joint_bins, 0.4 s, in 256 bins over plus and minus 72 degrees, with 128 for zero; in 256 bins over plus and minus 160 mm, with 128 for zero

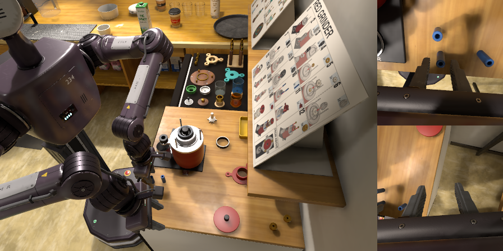R joints 116 50 -110 103 -66 8 -68, 563 -193 198, 32 20 -93, 53 -85 0, 47. L joints 105 4 -115 99 -64 11 19, 407 -34 54, 0 0 -100, 26 -97 0, 33. Torso joints 775. Base. Camera 778 -349 856, -32 57 -76, 91 41 -7

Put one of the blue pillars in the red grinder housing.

128 128 128 128 128 128 128 108 124 127 125 126 130 125 127 76 128 128 128 128
